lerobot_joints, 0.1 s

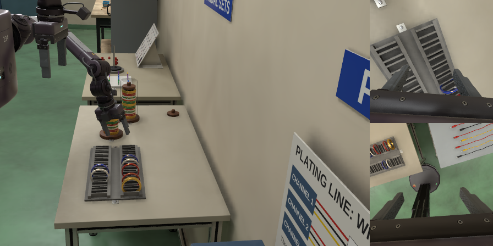R joints -15 147 60 118 -80 60 163, 348 -141 548, 0 0 -100, 0 -100 0, 110. L joints 54 87 -87 114 -45 -26 3, 394 408 121, 29 10 -95, 93 -27 26, 86. Torso joints 921. Base. Camera 736 -1193 858, -4 92 -39, 100 6 5
{"right_j1.pos": -15.4, "right_j2.pos": 146.6, "right_j3.pos": 60.0, "right_j4.pos": 117.7, "right_j5.pos": -80.3, "right_j6.pos": 59.8, "right_j7.pos": 162.5, "right_grip.pos": 100, "left_j1.pos": 54.3, "left_j2.pos": 87.1, "left_j3.pos": -87.4, "left_j4.pos": 114.4, "left_j5.pos": -45.0, "left_j6.pos": -26.2, "left_j7.pos": 3.0, "left_grip.pos": 78, "t1.pos": 921.2, "forward.pos": 0.0, "left.pos": 0.0, "turn_left.pos": 0.0}

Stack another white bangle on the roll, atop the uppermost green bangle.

{"right_j1.pos": -15.4, "right_j2.pos": 146.6, "right_j3.pos": 60.0, "right_j4.pos": 117.7, "right_j5.pos": -80.3, "right_j6.pos": 59.8, "right_j7.pos": 162.5, "right_grip.pos": 100, "left_j1.pos": 55.9, "left_j2.pos": 81.1, "left_j3.pos": -84.9, "left_j4.pos": 109.7, "left_j5.pos": -51.5, "left_j6.pos": -19.8, "left_j7.pos": 11.6, "left_grip.pos": 78, "t1.pos": 921.2, "forward.pos": 0.1, "left.pos": 0.0, "turn_left.pos": 0.0}
